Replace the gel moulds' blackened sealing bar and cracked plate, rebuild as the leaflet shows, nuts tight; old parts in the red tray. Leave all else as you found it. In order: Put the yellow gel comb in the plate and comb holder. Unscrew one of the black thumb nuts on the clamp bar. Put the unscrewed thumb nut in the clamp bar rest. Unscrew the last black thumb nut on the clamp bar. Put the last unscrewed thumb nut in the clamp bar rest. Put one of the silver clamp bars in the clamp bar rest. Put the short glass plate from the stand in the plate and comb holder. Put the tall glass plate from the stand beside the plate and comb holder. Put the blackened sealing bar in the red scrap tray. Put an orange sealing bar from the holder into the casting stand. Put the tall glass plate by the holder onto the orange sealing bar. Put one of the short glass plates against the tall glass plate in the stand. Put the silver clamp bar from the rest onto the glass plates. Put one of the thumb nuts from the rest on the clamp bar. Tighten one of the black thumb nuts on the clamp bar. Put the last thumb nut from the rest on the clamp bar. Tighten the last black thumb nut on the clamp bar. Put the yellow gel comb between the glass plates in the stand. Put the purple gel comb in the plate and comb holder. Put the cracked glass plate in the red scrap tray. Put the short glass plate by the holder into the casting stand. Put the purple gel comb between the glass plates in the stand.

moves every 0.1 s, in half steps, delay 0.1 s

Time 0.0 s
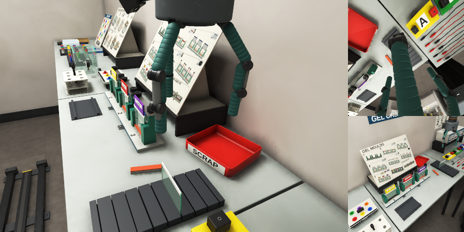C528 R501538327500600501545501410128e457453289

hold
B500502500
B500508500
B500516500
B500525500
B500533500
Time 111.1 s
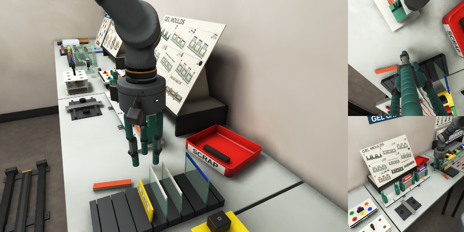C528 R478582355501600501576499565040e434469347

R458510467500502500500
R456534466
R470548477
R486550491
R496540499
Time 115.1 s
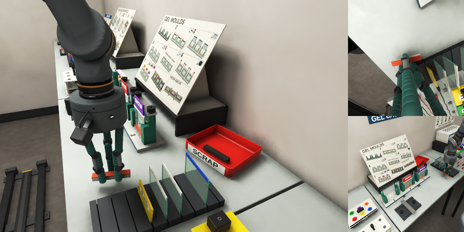C528 R459581347501600500580499561025e424461341

R468438582501524503500
R464450595501528503500
R462460601503530503500
R463466604503532503500
R465468604503532503500
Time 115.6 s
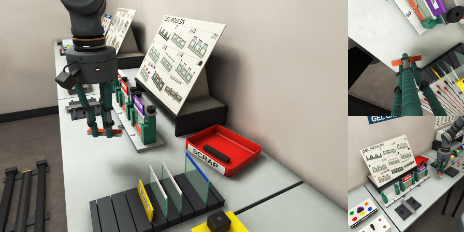C528 R450569371500600502592499540025e413452354

R467470605501532503500
R468470603501530503500
R472470604503530503500e479496544
R473470605503530503500e484498543
R473470605504532501500
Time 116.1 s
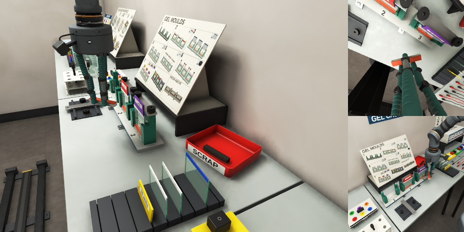C528 R442561399499600503599501512025e406450368

R477470608504532501500
R478472609501530503500
R481474608501530503500
R483478608501530503500
R485482609504530501500
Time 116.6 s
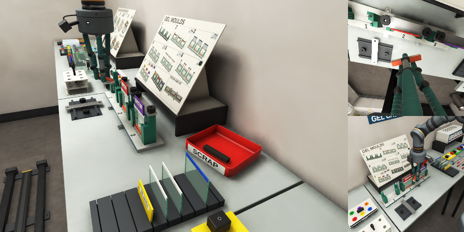C528 R435553431497600505598504480025e404452385

R487488609504530501500
R488494612503530503500
R490504613501530503500
R490518611502530501500
R492540599502526501500
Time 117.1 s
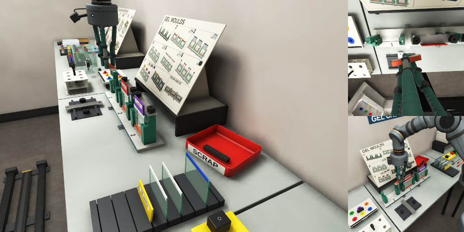C528 R432553458496600506589506456025e405460407

R494558582504522501500
R499568554504516499500
R501566528
R501550509503502499500
R500530500
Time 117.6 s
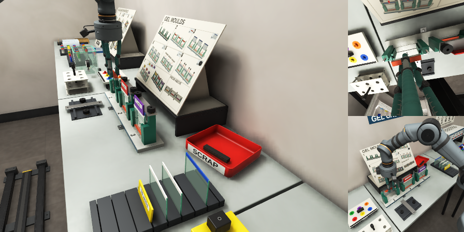C528 R431569472497600508583507445025e407470420

R501514498
hold
hold
hold
R500504500
R500510500
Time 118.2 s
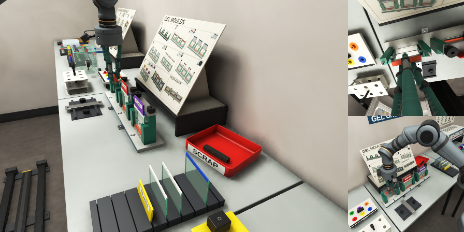C528 R431571472497600508583507445025e407470420

R500512500
R502510501
R501506498
R501504496
R501506498
